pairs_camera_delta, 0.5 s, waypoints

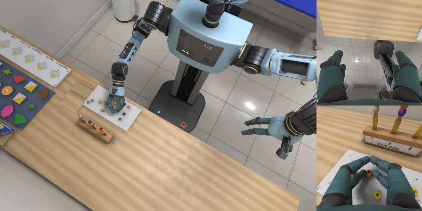R -234 25 1095, -15 97 18, -99 -16 -1, 0, tips 19 -5 130, 19 8 131, -19 14 131, -19 -15 131. L 348 103 654, -6 37 93, -88 -45 12, 112, tips 19 66 131, 19 -66 131, -19 -66 131, -19 66 131. Base. Camera 1078, 6 -37 -93

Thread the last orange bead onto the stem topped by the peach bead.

R: position x=-50 y=-25 z=-85 rotation rx=-7.3 ry=+4.0 rz=+14.7 thumb thumb_x=+0 thumb_y=+2 thumb_z=-1 index index_x=+0 index_y=-4 index_z=-2 middle middle_x=+0 middle_y=-6 middle_z=-2 ring ring_x=+0 ring_y=+6 ring_z=-2 | L: position x=+0 y=+0 z=+0 rotation rx=+0.0 ry=-0.1 rz=+0.0 | base forward=+0 left=+0 turn_left=+0.0
